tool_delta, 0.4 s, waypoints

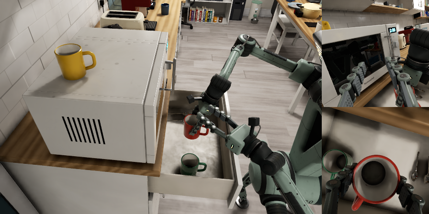R 145 742 715, -34 94 1, 5 0 100, 74. L 162 539 571, -65 -6 76, 76 -1 65, 45. Camera 1631, 1 67 75, 100 -1 0

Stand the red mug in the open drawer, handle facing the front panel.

R479490556510500471490 L578462537523493501500
